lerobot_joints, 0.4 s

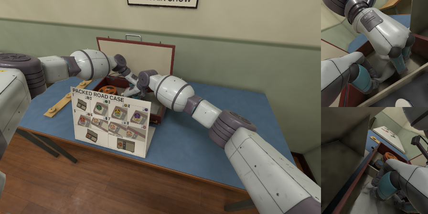R joints 82 -2 -73 65 74 -60 -32, 690 334 52, 1 -1 -100, 1 100 -1, 0, tips 22 41 154, 30 61 154, 5 62 154. L joints 102 46 -104 63 134 -60 -94, 804 337 49, 8 1 -100, 1 100 1, 0, tips 21 -47 152, 30 -67 155, 6 -69 153. Torso joints 494. Base. Head 15 48. Camera 183 20 660, 65 17 -74, 25 -97 0
{"right_j1.pos": 81.9, "right_j2.pos": -2.4, "right_j3.pos": -73.3, "right_j4.pos": 64.7, "right_j5.pos": 74.3, "right_j6.pos": -59.9, "right_j7.pos": -32.1, "right_grip.pos": 0, "right_thumb_x.pos": 21.7, "right_thumb_y.pos": 41.4, "right_thumb_z.pos": 153.6, "right_index_x.pos": 30.2, "right_index_y.pos": 61.1, "right_index_z.pos": 154.5, "right_middle_x.pos": 4.7, "right_middle_y.pos": 62.0, "right_middle_z.pos": 154.2, "left_j1.pos": 101.5, "left_j2.pos": 46.3, "left_j3.pos": -104.1, "left_j4.pos": 62.6, "left_j5.pos": 133.9, "left_j6.pos": -59.5, "left_j7.pos": -94.0, "left_grip.pos": 0, "left_thumb_x.pos": 21.0, "left_thumb_y.pos": -47.2, "left_thumb_z.pos": 151.7, "left_index_x.pos": 29.7, "left_index_y.pos": -67.2, "left_index_z.pos": 154.6, "left_middle_x.pos": 6.0, "left_middle_y.pos": -68.5, "left_middle_z.pos": 152.6, "t1.pos": 494.5, "forward.pos": 0.0, "left.pos": 0.0, "turn_left.pos": 0.0, "pan.pos": 14.5, "tilt.pos": 47.5}

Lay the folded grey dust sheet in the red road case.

{"right_j1.pos": 81.9, "right_j2.pos": -2.4, "right_j3.pos": -73.3, "right_j4.pos": 64.7, "right_j5.pos": 74.3, "right_j6.pos": -59.9, "right_j7.pos": -32.0, "right_grip.pos": 0, "right_thumb_x.pos": 26.4, "right_thumb_y.pos": 79.9, "right_thumb_z.pos": 136.7, "right_index_x.pos": 28.1, "right_index_y.pos": 37.1, "right_index_z.pos": 142.7, "right_middle_x.pos": 7.0, "right_middle_y.pos": 51.3, "right_middle_z.pos": 147.9, "left_j1.pos": 103.2, "left_j2.pos": 47.3, "left_j3.pos": -103.4, "left_j4.pos": 64.4, "left_j5.pos": 132.8, "left_j6.pos": -60.7, "left_j7.pos": -91.9, "left_grip.pos": 25, "left_thumb_x.pos": 21.6, "left_thumb_y.pos": -33.4, "left_thumb_z.pos": 153.2, "left_index_x.pos": 30.0, "left_index_y.pos": -82.5, "left_index_z.pos": 154.8, "left_middle_x.pos": 5.5, "left_middle_y.pos": -82.6, "left_middle_z.pos": 154.2, "t1.pos": 494.5, "forward.pos": 0.0, "left.pos": 0.0, "turn_left.pos": 0.0, "pan.pos": 14.5, "tilt.pos": 47.5}
